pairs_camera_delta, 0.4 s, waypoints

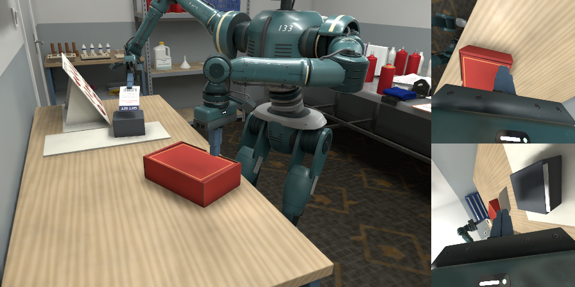R -343 -226 1340, 7 83 -55, -6 55 83, 0. L -2 17 852, -3 92 40, -65 29 -70, 0. Base. Camera 517, 1 -92 -40

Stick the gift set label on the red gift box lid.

R: position x=+83 y=+57 z=-133 rotation rx=+8.9 ry=+15.1 rz=+6.1 grip=-1 | L: position x=+0 y=+0 z=+0 grip=+1 | base forward=+0 left=+0 turn_left=+0.0
